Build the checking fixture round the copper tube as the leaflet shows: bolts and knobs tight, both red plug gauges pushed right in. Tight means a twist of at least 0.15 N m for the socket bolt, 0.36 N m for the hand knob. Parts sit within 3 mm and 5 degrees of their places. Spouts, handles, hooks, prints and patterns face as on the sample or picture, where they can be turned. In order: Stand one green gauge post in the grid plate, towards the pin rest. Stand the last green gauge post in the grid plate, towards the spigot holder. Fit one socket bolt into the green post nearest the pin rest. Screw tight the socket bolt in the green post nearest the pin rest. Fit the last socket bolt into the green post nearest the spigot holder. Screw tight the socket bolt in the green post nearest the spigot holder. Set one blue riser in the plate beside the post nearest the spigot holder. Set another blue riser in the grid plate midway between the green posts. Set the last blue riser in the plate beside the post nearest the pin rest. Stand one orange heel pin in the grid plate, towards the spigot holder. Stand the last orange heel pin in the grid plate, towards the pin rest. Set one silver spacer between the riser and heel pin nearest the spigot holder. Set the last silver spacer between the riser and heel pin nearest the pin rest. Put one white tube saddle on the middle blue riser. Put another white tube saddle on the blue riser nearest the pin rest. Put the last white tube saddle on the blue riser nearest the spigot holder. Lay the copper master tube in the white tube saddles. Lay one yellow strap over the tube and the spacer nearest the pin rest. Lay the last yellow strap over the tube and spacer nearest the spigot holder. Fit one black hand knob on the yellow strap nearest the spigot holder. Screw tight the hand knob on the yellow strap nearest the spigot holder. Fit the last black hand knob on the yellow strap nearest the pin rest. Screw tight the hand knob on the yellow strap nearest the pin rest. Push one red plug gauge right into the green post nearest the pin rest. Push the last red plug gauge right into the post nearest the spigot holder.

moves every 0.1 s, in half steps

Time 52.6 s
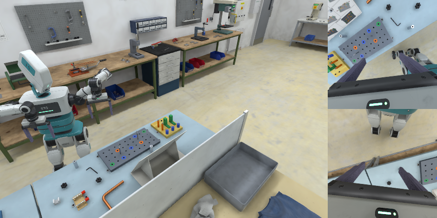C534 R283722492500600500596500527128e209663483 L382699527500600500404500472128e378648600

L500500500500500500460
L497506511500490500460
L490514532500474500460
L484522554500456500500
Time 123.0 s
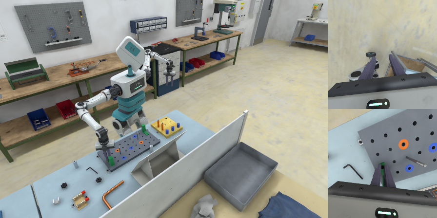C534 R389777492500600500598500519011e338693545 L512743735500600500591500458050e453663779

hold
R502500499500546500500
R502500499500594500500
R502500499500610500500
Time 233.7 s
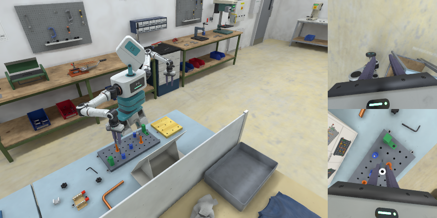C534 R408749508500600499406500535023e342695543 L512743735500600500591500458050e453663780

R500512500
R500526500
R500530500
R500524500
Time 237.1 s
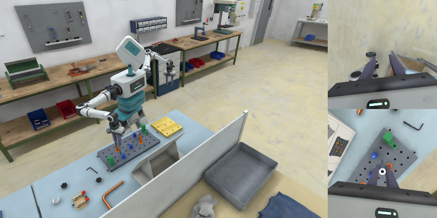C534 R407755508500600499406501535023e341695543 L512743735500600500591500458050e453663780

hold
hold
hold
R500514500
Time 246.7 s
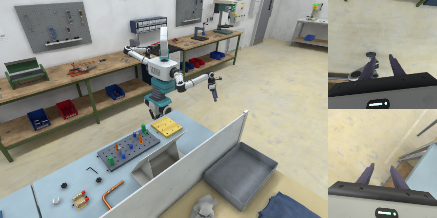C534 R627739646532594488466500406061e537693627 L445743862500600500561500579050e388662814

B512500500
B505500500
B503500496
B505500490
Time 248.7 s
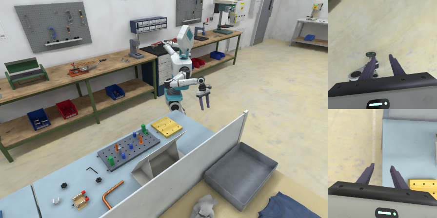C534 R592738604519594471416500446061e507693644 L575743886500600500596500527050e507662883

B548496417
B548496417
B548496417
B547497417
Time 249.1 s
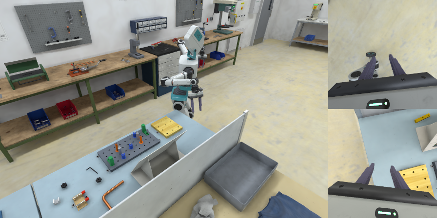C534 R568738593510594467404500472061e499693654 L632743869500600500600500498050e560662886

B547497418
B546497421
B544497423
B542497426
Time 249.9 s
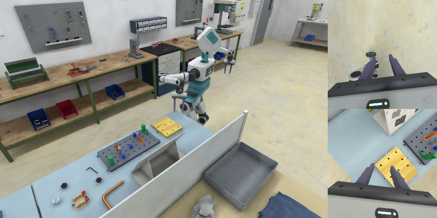C534 R526738592494594466401500517061e492693677 L705743811500600500589500455050e648662858

R500500500 B531499447
B527499452
B524499458
B521499464
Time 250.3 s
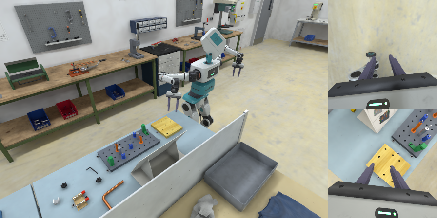C534 R513738596489594467405500531061e492693685 L723743786500600500581500442050e673662841

R500500500 L498500501 B517500470
R502500499 B514500476
Re500508494 B510500483
R501500498 L499498502 B506500490
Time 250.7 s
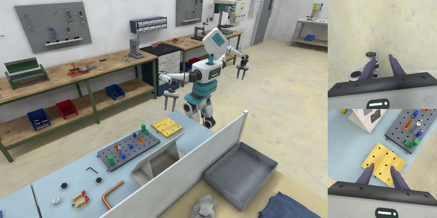C534 R507738598487594468408500538061e492693689 L730743773500600500577500436050e685663831

L499498502 B503500496
B508500499
B520500500
B535500500
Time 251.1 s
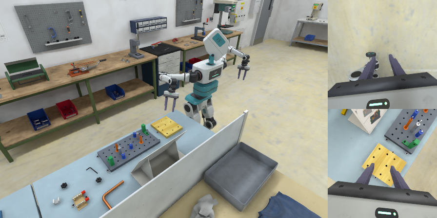C534 R507738597487594468408500539061e494694686 L732743769500600500576499435050e688663827

B547500500
B555500500
B559500500
B559500500
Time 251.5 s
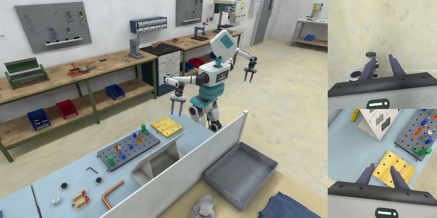C534 R524738578486594468408500539061e509694668 L748743750500600500576500435050e702663809

B554500500
B546500500
B534500500
B520500500
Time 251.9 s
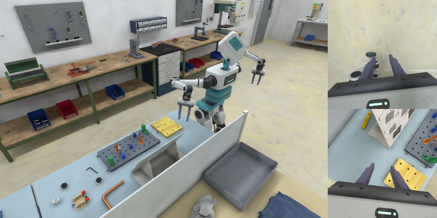C534 R537739561486594469408500539061e522694652 L761743734500600500576500435050e716663793

hold
hold
hold
R500500500500498500500
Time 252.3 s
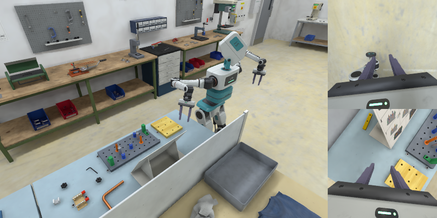C534 R538738561486594468408500539061e523694651 L762743733500600500576500435050e717663792

hold
hold
hold
hold
B506500498
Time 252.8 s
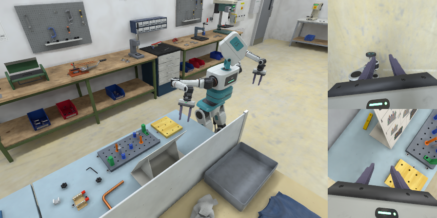C534 R538738561487594468408500539061e523694651 L762743733500600500576500435050e717663792

B514500494
B523500491
B531500488
B539499484
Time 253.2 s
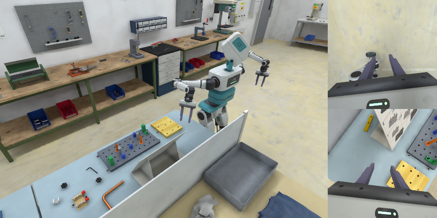C534 R540738557486594469409500540061e528694647 L767743725500600500575500434050e725663783

B547499481
B553499479
B558499477
R500500500 B562499476
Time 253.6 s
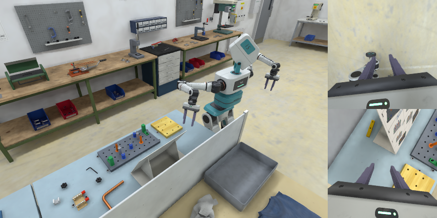C534 R545738545484594470412500547061e539694636 L784743697500600500570500429050e744663759

L499500498 B565498474
B567498473
B569498472
B569498473
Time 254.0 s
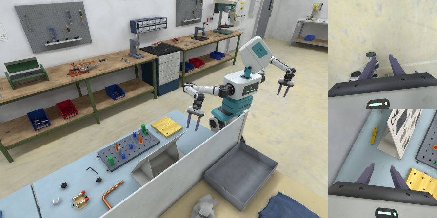C534 R551738529481594471416500554061e552694621 L801743661500600500564500423050e767663727

B568498473
B566499474
B562499475
B558499477
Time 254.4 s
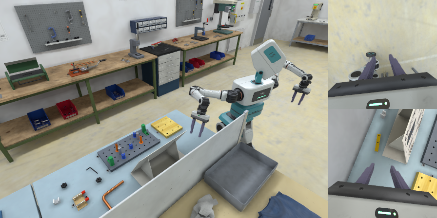C534 R556738514479594473420500560061e564694605 L816743625500600500558500418050e787663693

B553499479
B547499481
R500500500 L501500502 B540499484
B532499487
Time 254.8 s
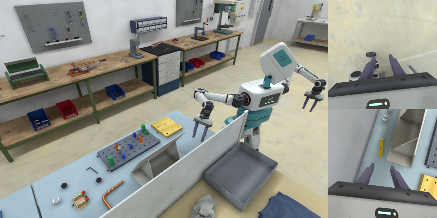C534 R558738502477594474424500565061e572694593 L824743597500600500553500415050e799663667

B524500490
B515500494
B507500497
hold
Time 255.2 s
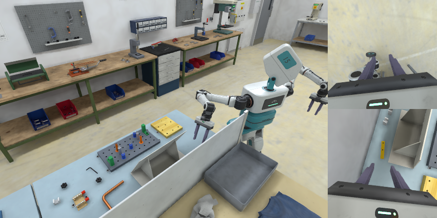C534 R559738498477594475425500567061e574694588 L827743588500600500551500414050e803663658

hold
hold
hold
hold
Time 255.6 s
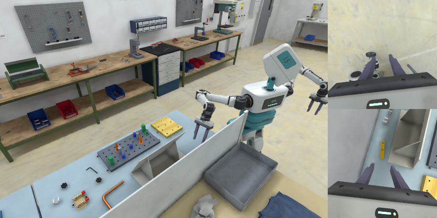C534 R558738498477594475425500567061e574694588 L827743588500600500551500414050e803663659

R500506500 L500506500
R500518500e500518500 L500518500e500518500
R500532500e500536500 L500534500e500536500
R500544500e500544500 L500544500e500544500
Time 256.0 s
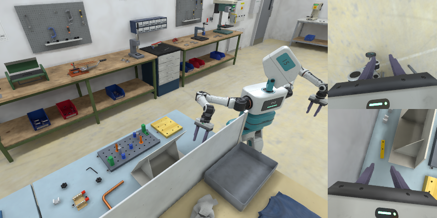C534 R558743498477594475425500567061e574698588 L827747588500600500551500414050e804667658

R500554500e501542502 L500552500e502542499
R500550500e501540502 L500548500e502540499
R500540500e500540500 L500540500e500538500
R500536500e500538500 L500536500e500538500
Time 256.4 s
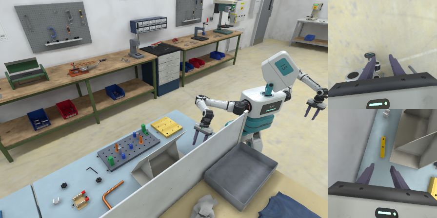C534 R558754498477594475425500567061e574707589 L827759588500600500551500414050e804676658

R500534500e499536498 L500534500e500538500
R500536500e500536500 L500536500e500538500
R500538500e500538500 L500538500e500538500
R500538500e500538500 L500538500e500538500
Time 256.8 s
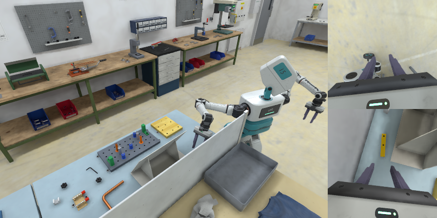C534 R558761498477594475425500567061e574715589 L827766588500600500551500414050e804684658

R500534500e499538498 L500536500e500538500
R502526499e499536498 L500528500e498536501
R502514499e499526496 L500514500e496526501
hold
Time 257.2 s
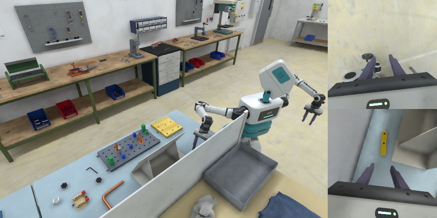C534 R559767498477594474425500567061e574723588 L827772588500600500551500414050e803691659

L500500500
hold
hold
R484504482497500503500
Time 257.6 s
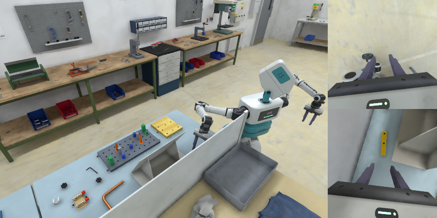C534 R558767498477594474425500567061e574723588 L827772588500600500551500414050e803691658

R466506460491500507500
R448508436489498512500
R433508419484498515500e486510458
R426510409482500516500
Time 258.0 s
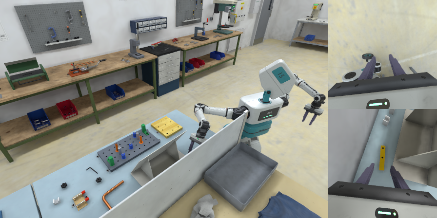C534 R546769483469588465425500566061e572723581 L827771588500600500551500414050e803691658

R423510406480500516500
R421508406480498518500
R421508406480498518500e491508446
R423508406480498518500e492512442
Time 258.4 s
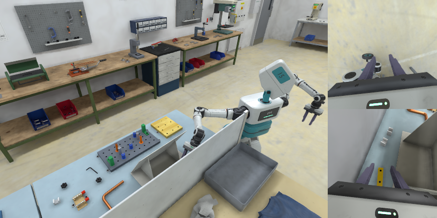C534 R531771465461580455424500565061e570724569 L827772588500600500551500414050e803691658

R423506406480498518500e497512438 Le500506500
R429504412480500516500
R436504423482500516500
R452504443487500512500
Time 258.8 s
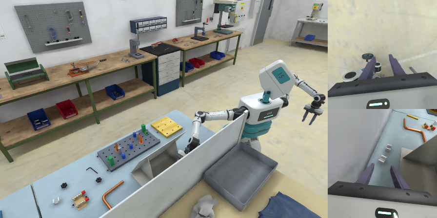C534 R514772444452567444424499565061e570726555 L827772588500600500551500414050e803692659

R471502465491500507500
R487500485495500504500
hold
hold
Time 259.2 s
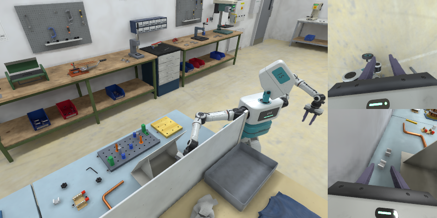C534 R512773441450564442424500565061e570726551 L827772588500600500551500414050e803692659

hold
hold
R490514488500496500500
R481528476500492500500
R475536470500494500500
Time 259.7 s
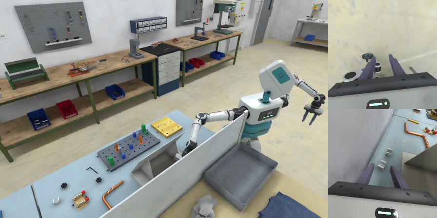C534 R510776439452564440422500562061e570726548 L827772588500600500551500414050e803692659

R477536469
R480532474
R484524482500500500460
R491512490500500500460
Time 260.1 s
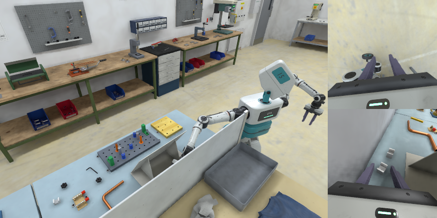C534 R505782433453564440421500562061e573726539 L827772588500600500551500414050e803692659

R497504497500500500460
hold
R500500500500500500460
R500500500500500500463
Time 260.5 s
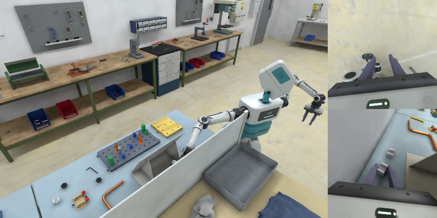C534 R505783433453564440421500562036e573726538 L827772588500600500551500414050e803692659

hold
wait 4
R509484516502506499500
R521470536503514497500
R537470571506524492500
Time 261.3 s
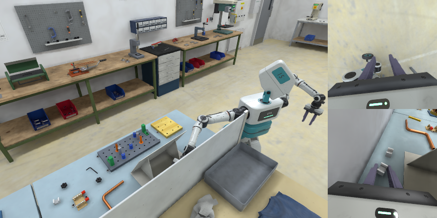C534 R507780436451566443424500565036e572726543 L827772588500600500551500414050e803692659

R552478600510534491500e486502581 Le502500499
R561482611509534489500e490506580
R569484609511526487500
R576486605515508481500
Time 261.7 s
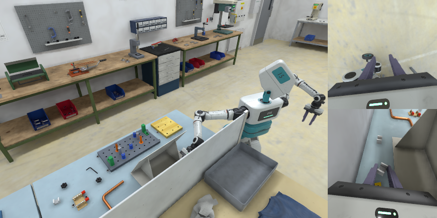C534 R520775459445573459441500581036e569726561 L827772588500600500551500414050e804692659

R587484600519492478500
R594484596520478476500e508500579
R599484590520470476500e513506573
R601486590522474475500e513504561
